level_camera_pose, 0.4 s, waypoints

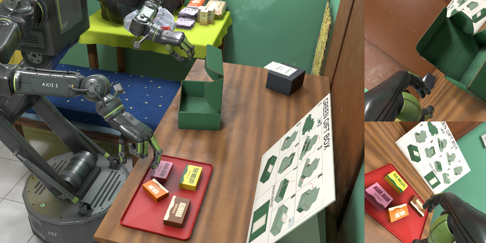R -104 685 804, -1 96 -27, 98 -6 -21, 67, tips 15 6 124, 23 88 125, 6 88 125, -10 40 66, -21 39 60. L 27 687 1434, 57 82 4, -77 51 39, 23, tips 15 -29 124, 24 -67 125, 6 -67 125, -10 -41 65, -21 -39 59. Base. Camera 1615, 1 57 82, 100 -2 0
R474671451499596473598494479067t500500500i500500500m500500500r500500500l500500500 L507672609557582504423551539023t500500500i500500500m500500500r500500500l500500500 B500500500

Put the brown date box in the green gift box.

R474672438491595470596501473068l500500499 L516667630571570509430569519019t500495500i500502500m500502500r500500499l501500499
